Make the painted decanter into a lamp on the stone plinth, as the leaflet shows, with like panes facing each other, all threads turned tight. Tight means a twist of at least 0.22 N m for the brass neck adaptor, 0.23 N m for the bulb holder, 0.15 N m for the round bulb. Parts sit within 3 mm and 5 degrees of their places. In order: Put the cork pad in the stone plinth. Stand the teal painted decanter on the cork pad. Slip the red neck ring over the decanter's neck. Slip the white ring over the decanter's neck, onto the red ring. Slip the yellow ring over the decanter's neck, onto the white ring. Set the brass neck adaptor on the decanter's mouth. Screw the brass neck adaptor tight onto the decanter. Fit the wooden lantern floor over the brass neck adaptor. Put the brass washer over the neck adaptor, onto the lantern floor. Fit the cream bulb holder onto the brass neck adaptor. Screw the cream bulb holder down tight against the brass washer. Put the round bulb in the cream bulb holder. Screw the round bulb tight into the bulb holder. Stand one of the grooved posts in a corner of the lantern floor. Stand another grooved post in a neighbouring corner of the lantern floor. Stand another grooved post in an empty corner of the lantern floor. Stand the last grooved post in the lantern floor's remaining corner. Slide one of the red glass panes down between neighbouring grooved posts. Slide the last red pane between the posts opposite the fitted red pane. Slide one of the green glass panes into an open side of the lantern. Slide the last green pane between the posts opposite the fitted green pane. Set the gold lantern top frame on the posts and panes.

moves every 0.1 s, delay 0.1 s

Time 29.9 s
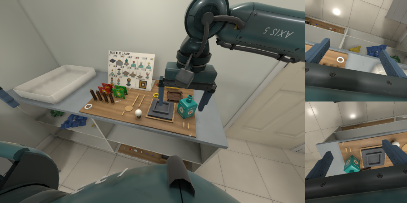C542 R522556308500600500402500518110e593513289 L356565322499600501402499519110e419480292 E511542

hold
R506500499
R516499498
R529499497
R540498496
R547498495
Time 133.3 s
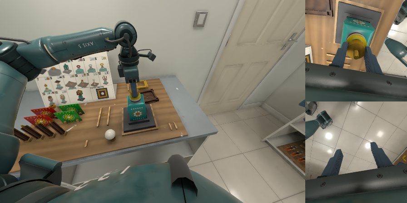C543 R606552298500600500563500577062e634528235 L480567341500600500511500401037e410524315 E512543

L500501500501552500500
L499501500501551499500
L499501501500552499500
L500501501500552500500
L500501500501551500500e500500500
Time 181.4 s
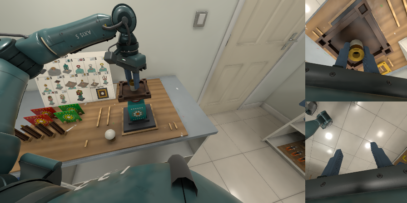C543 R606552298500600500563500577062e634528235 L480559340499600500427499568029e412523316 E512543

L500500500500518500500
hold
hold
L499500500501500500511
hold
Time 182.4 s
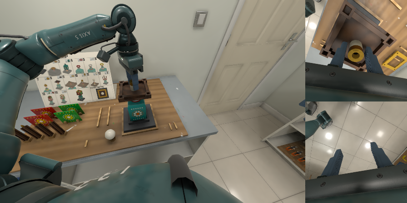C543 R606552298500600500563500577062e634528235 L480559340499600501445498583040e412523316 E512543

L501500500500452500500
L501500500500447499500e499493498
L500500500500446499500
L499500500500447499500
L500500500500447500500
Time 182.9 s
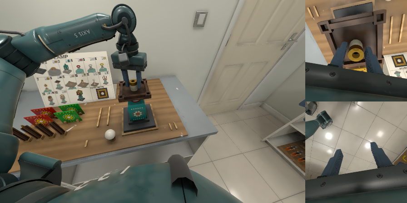C543 R606552298500600500563500577062e634528235 L480559340499600501400499509040e411521315 E512543

L500500500500447500500
L501500500500447499500e500493498
L500500500500446499500
L500500499500447500500
L500500500500447500500
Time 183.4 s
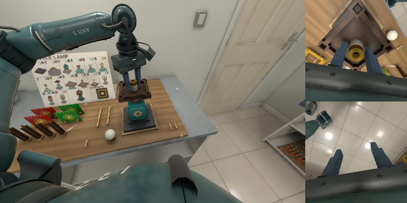C543 R606552298500600500563500577062e634528235 L480559340499600501437500422040e411518315 E512543

L500500500500447499500e499492497
L500500500500447499500
L500500500500447500500
L501500500500447500500
L500500500500447500500
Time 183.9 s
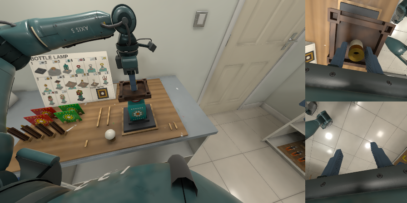C543 R606552298500600500563500577062e634528235 L480559340499600500529501404040e411515314 E512543

L500500499500446500500e499493497
L500500500500447500500
L500500500500447500500
L500500500500447500500e499491496
L500500500501447500500
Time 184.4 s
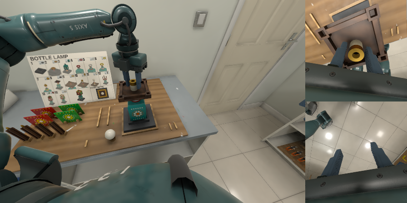C543 R606552298500600500563500577062e634528235 L480559340500600500596501471040e411512312 E512543

L500499500501447500500
L500500500500447499500
L500500500500447499500
L500500500500447500500e502490496
L500500500500460500500
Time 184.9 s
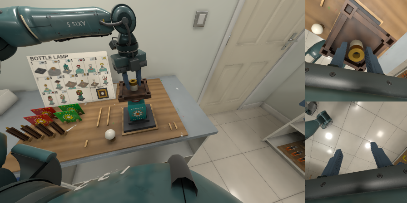C543 R606552298500600500563500577062e634528235 L480559340500600501577499563040e411508311 E512543

L500500500500481500500
L500500500
L500500500500500500460
hold
hold
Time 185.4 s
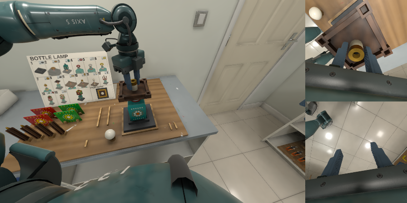C543 R606552298500600500563500577062e634528235 L480558340500600501558499582032e411506310 E512543

hold
hold
L500500500500514500500
L500500500500535500500
L500500500500549500500
L500500500500552500500
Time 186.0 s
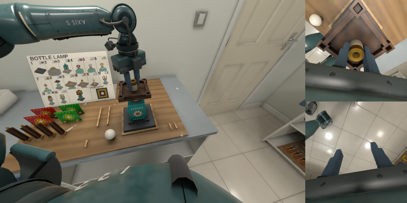C543 R606552298500600500563500577062e634528235 L480558340500600501576499565029e411507310 E512543

L500500500500552501500e500505503
L500500500500552501500
L500500500500553500500
L499500500500553500500
L499500500500553501500
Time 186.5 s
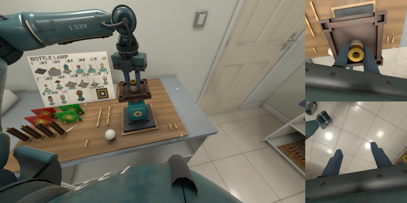C543 R606552298500600500563500577062e634528235 L480559340500600501597500475029e411512312 E512543

L500500500500553501500e501504502
L500500500500553501500
L500500500500553501500
L500500500500553501500
L499500500500553500500e500504501
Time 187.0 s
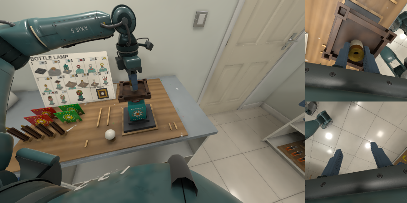C543 R606552298500600500563500577062e634528235 L480559340500600500533500406029e411515314 E512543

L499500500501553500500
L500500500501553501500
L500500501501553501500
L500500501500554501500
L499500501500553500500e500503501
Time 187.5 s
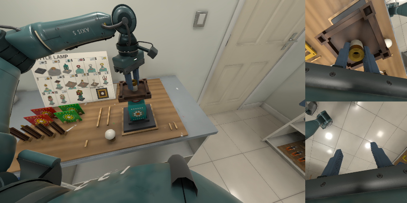C543 R606552298500600500563500577062e634528235 L480559340499600500441500419029e411518315 E512543

L500500500501553500500
L500500500501553500500
L500500500501553501500
L500500500501553500500
L500500500500553500500e501503501
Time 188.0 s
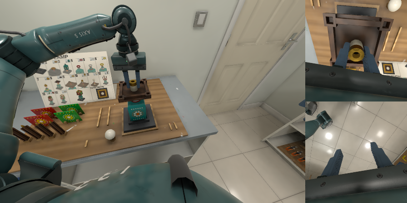C543 R606552298500600500563500577062e634528235 L480559340499600500400499504029e412521316 E512543

L500500501500553500500
L500500500500553500500
L500500500501539500500
L500500500501519500500
hold
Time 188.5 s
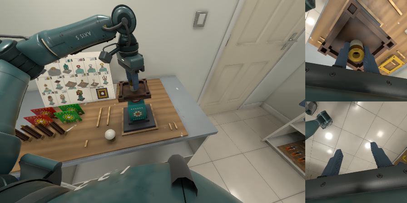C543 R606552298500600500563500577062e634528235 L480559340499600501442499581029e412524316 E512543

hold
L500500500500499500511
hold
hold
hold
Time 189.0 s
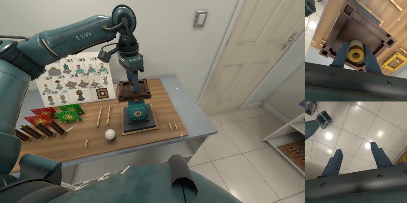C543 R606552298500600500563500577062e634528235 L480559340499600501445499583040e412524316 E512543

hold
L500500500500487500500
L500500500500466500500e499493498
L500500500500452500500
L500499500500447500500
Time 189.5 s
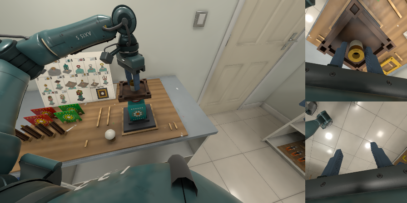C543 R606552298500600500563500577062e634528235 L480559340499600501427499569040e412523316 E512543

L500500500500447499500
L500500500501447499500
L500500500500447500500
L500500500500447500500e500493498
L500500500500447500500
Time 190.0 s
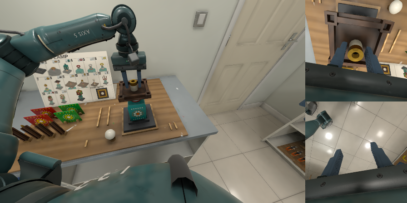C543 R606552298500600500563500577062e634528235 L480559340499600501402499478040e411520315 E512543

L500500500500448499500
L500500500500448499500
L500500500500447500500e499493498
L500500500500447500500
L501500500500447500500
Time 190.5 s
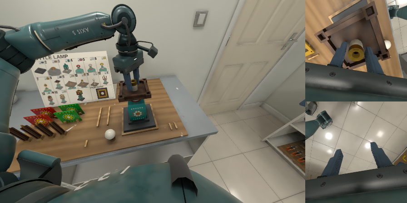C543 R606552298500600500563500577062e634528235 L480559340499600500463500407040e411517314 E512543

L500500500500448500500
L500500500500447499500e500492497
L500500500500447499500
L500500500500447500500
L500500500500447500500
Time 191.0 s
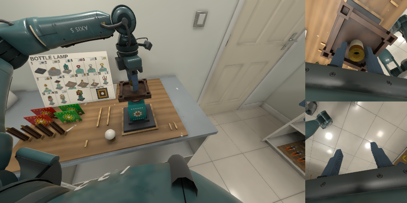C543 R606552298500600500563500577062e634528235 L480559340500600500556500417040e411514313 E512543

L500500500500447500500
L500500500500447500500e501491497
L500500500500447500500
L500499500500447500500
L500500500500447500500
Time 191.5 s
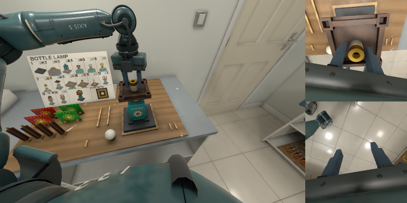C543 R606552298500600500563500577062e634528235 L480559340500600501600500501040e411510312 E512543

L500500500500448500500
L500500500500448500500e501490496
L500500500500461500500
L501500500500482500500
hold
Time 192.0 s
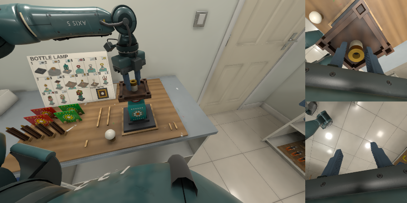C543 R606552298500600500563500577062e634528235 L480559341500600501561499579040e411506310 E512543

L500500500500500500460
hold
hold
hold
hold
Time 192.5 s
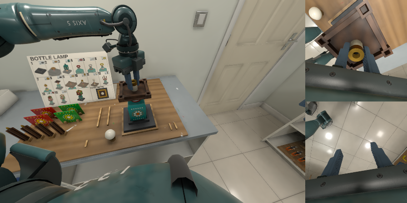C543 R606552298500600500563500577062e634528235 L480559340500600501558499582029e411506310 E512543

L500500500500513500500
L500500500500534500500
L500500500500548500500
L500500500500553500500
L500500500500553500500e499506502
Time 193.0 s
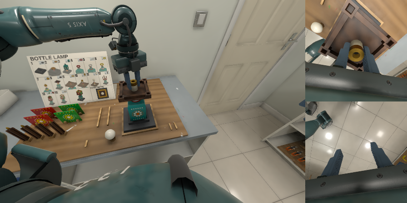C543 R606552298500600500563500577062e634528235 L480559340500600501586500551029e411509311 E512543

L500500500500553500500
L500500500500553500500
L499500500500553500500
L499500500500553500500e500505502
L500500500501553501500
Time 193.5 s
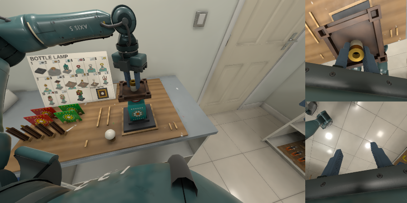C543 R606552298500600500563500577062e634528235 L480559340500600500590500457029e411513313 E512543

L500500500501553501500
L500500500500553501500
L499500501500553500500
L500500500501553500500e500504501
L500500500501553501500
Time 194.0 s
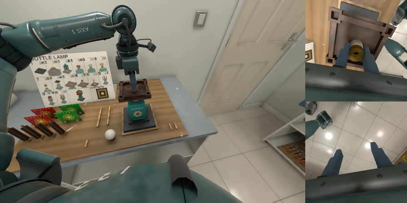C543 R606552298500600500563500577062e634528235 L480559340500600500514500401029e411516314 E512543

L500500500501553501500
L499500501500553500500
L499500501500553500500e500504501
L500500500501553501500
L500500500501554501500
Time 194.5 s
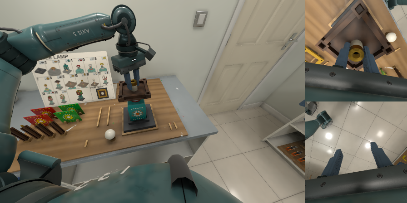C543 R606552298500600500563500577062e634528235 L480559340500600500426500432029e411519315 E512543

L500500500500553500500
L500500500500552500500e500503501
L500500500501553500500
L500500500501553501500
L500500501500553501500
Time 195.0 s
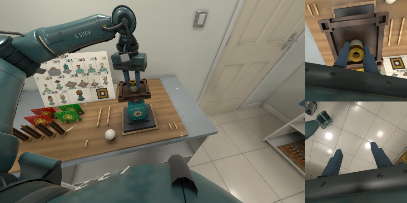C543 R606552298500600500563500577062e634528235 L480559340499600501403499524029e411522316 E512543

L500500501500553500500
L499500500500539500500
L499500500501519500500
L500500500
hold
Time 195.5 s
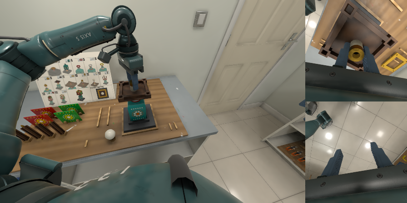C543 R606552298500600500563500577062e634528235 L480559340500600501445499583029e412524316 E512543

L500500500500500501511
hold
hold
hold
hold
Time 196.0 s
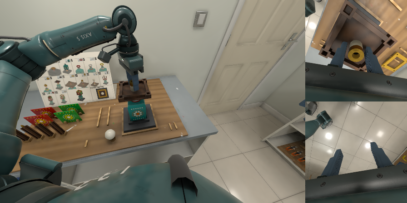C543 R606552298500600500563500577062e634528235 L480559340499600501445499584040e412524316 E512543

L500500500500486499500e498495498
L500500500500465499500
L500500500500452500500
L500500500500448500500
L500500500500447500500
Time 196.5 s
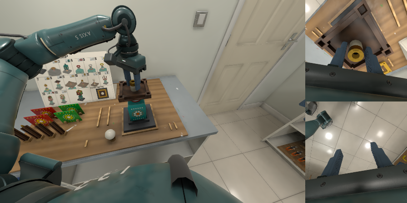C543 R606552298500600500563500577062e634528235 L480559340499600501415499553040e412522316 E512543

L500500500500447500500e499493498
L500500500500447499500
L500500500500447499500
L500500500500447500500
L500500500500447500500
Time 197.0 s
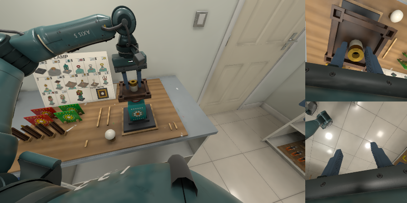C543 R606552298500600500563500577062e634528235 L480560340500600500408500460040e411520315 E512543

L501500500500447500500e499492497
L500500500500447500500
L500499500500447500500
L500500500500447499500
L500500500501448499500
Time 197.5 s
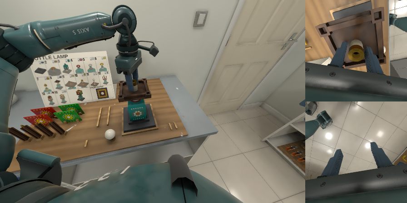C543 R606552298500600500563500577062e634528235 L480559340499600500483500401040e411517314 E512543

L500500500500447500500e499492497
L500500500500447500500
L501500500500447500500
L500500499500448500500
L500500500500447500500
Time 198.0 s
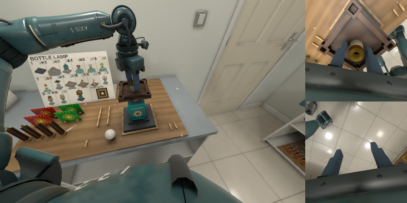C543 R606552298500600500563500577062e634528235 L480559340500600501572501430040e411514313 E512543

L500500500500447500500e500491497
L500500500500448500500
L500499500500447499500
L500500500500447499500
L500500501500447500500
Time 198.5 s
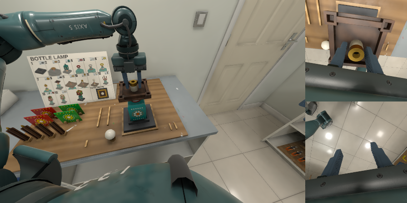C543 R606552298500600500563500577062e634528235 L480559340500600501596500529040e411510311 E512543

L500500500500447500500e502490496
L500500500500461500500
L500500500500482500500
L500500500
L500500500500500500460
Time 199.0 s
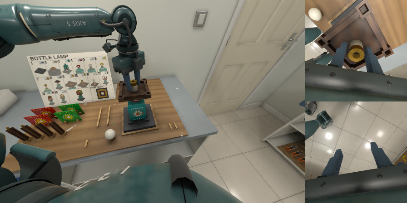C543 R606552298500600500563500577062e634528235 L480559341500600501558499581040e411507310 E512543

hold
L500500500500500500500
hold
hold
L500500500500514500500
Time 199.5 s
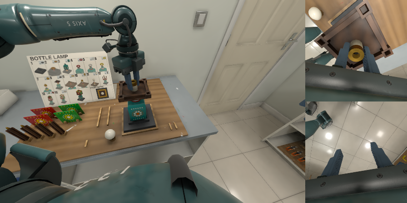C543 R606552298500600500563500577062e634528235 L480559340500600501558499582029e411507310 E512543

L500500500500536500500
L500500500500550500500
L500500500500554500500
L500500500500555500500e499505502
L500500500500555500500
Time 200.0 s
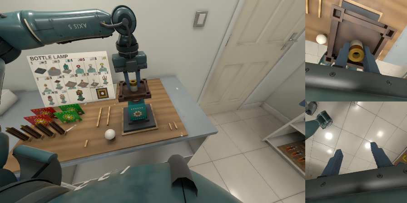C543 R606552298500600500563500577062e634528235 L480559340500600501598500520029e411510312 E512543

L500500500500554500500
L500500500500555501500
L500500500501555500500
L500500500501555500500e501505502
L499500500500555500500
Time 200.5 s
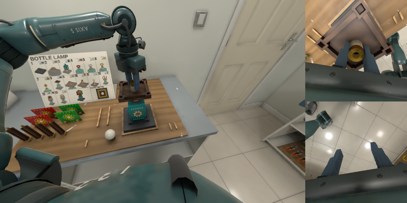C543 R606552298500600500563500577062e634528235 L480560340500600501569500428029e411514313 E512543

L500500500500555501500
L500500500501554501500
L500500500501554500500e501505502
L499500501500555500500
L500500501500555500500
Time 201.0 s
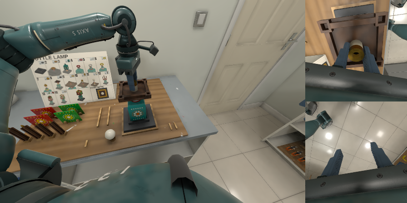C543 R606552298500600500563500577062e634528235 L480560340500600500476500403029e411517314 E512543

L500500500501554501500e500503501
L500500500501555500500
L500500500501555500500
L500500501500555500500
L500500500501555501500
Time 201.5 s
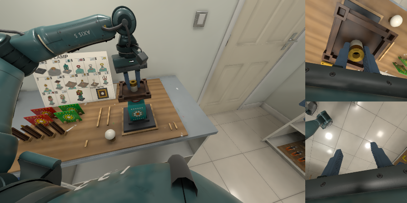C543 R606552298500600500563500577062e634528235 L480560340499600500405499468029e411520315 E512543

L500500500501555500500e501503501
L500500500500550500500
L500500501500540500500
L500500500501531500500
L500500500501521500500
